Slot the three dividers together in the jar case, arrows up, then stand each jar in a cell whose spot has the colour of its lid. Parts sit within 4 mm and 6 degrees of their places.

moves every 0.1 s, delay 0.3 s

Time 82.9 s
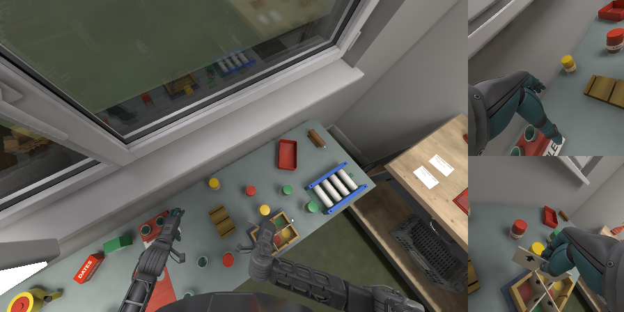C568 R536706244502600502561497579000t515539624i524552626m506553625r490543556e602634192 L438705247500600500499500400096t515512623i521394624m504394625r487393622e419615145 E500569

R537505495500518499500e511490494
R523508496500511499500
R510507498500505499500
hold
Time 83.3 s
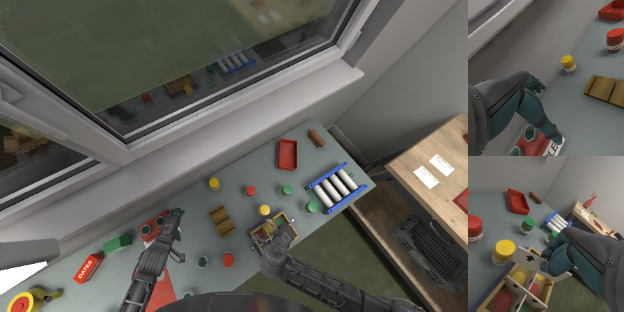C568 R553706241503600502582496556000t515539624i524552626m506553625r490543556e608628187 L438705248500600500499500400096t515512623i521394624m504394625r487393622e419615145 E500569

R500500500
R500500500500500500500
R500501499
R500505499502502501500
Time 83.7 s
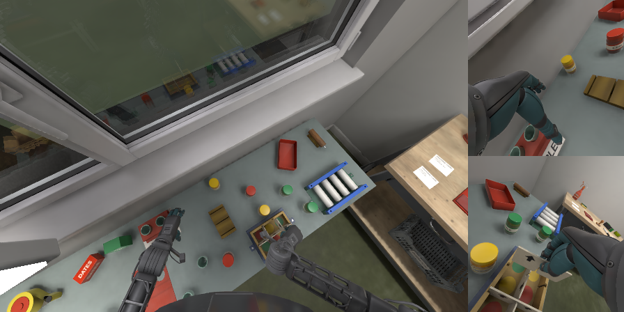C568 R557709240504600502586496551000t515539624i524552626m506553625r490543556e608628187 L438705247500600500499500400096t515512623i521394624m504394625r487393622e419615145 E500569

R499510499504504501500
R499512499504503501500
R499511500502502501500
R500506500
hold
